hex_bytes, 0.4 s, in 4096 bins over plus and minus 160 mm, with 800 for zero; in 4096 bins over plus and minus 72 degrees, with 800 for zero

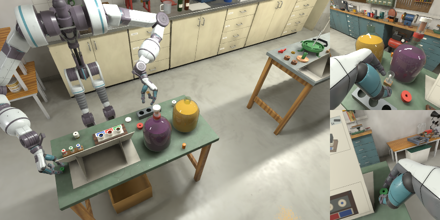R -628 1159 570, 69 72 0, 0 -1 -100, 10, tips 22 34 153, 24 76 155, 9 54 81. L -111 1023 1020, -19 77 -61, -95 1 30, 23, tips 21 -27 154, 22 -88 155, 8 -54 93. Base. Camera 1185, 1 74 68, 100 -1 0

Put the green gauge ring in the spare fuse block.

9D85FB590800800800FFF8117CA8148028308198018127FF800800800800800800CCF800800800800800800800800800800800800
